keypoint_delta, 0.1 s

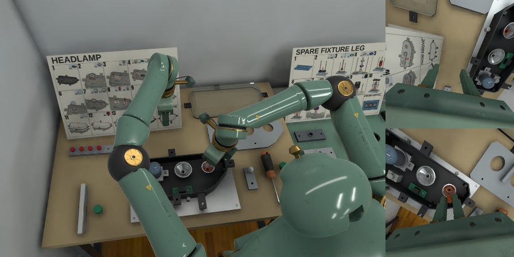R 94 792 440, -14 98 11, 59 0 80, 14. L -62 763 583, -1 100 -1, 14 -1 -99, 51. Base. Camera 902, 3 82 57, 100 -4 0

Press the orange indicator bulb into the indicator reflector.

R493513503508499511491499488 L486505515498500502498499502 B500500500
